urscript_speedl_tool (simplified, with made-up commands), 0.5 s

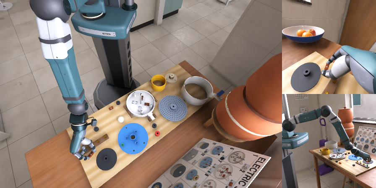R -226 685 83, 45 83 -34, -61 0 -80, 12, tips 15 27 124, 15 63 125, 6 43 68. Base. Camera 748, 1 86 52, 100 -2 0

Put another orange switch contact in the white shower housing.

speedl(in_tool([0.047, -0.260, -0.025, 0.18, 0.01, -0.23]), a=5)
rq_move(255)
set_thumb([0.003, 0.015, -0.005])
set_index([0.003, -0.015, -0.006])
set_middle([0.000, 0.001, -0.008])
set_base([0.000, 0.000, 0.000])
